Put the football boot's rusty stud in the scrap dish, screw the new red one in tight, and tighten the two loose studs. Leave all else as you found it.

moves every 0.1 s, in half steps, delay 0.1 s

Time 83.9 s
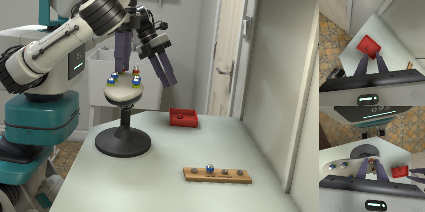C516 R477561546500600500527500596028e471514474 L517580595549586487562455436030e468533676

R500500500500394500500e500500503
R500500500500394500500e500500503
R500500500500396500500
R498500499500404500500e519524509
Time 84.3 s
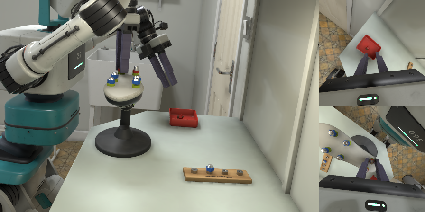C516 R477561546500600500449500586028e471514474 L517580595549586487562455436030e468533677

R500500500498440499500
hold
R500500500500498500500
R500500500500500500472
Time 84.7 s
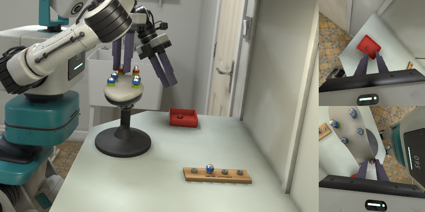C516 R477561546500600500415500553028e474517475 L517580595549586487562455436030e468533676

R500500500
hold
hold
hold
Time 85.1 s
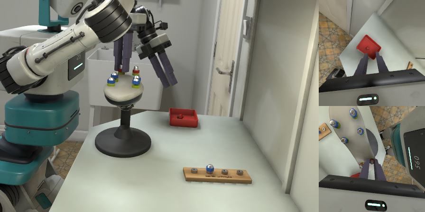C516 R477561546500600500415500553017e474517475 L517580595549586487562455436030e468533676

hold
R500500500500508500500
R500500500500544500500
R500500500500582500500e478472492
R500500500500598500500
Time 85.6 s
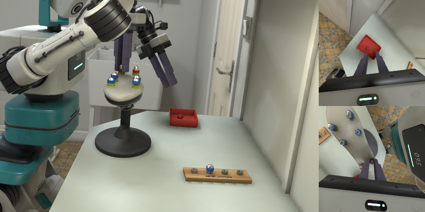C516 R477561546500600500424500565017e473516475 L518580595549586487562455436030e468533676

R500500500500600500500e471468494
R499500502500600500500
R499500502500600500500e469468497
R499500502500600500500
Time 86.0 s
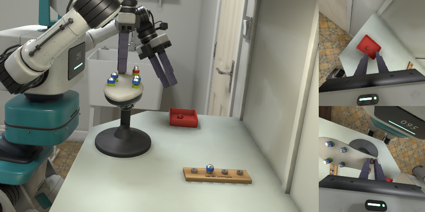C516 R477561546500600500490501600017e467509473 L517580595549586487562455436030e468533676

R499500502500602500500e466468500
R499500502500602500500
R499500502500600500500e465468504
R499500502500600500500
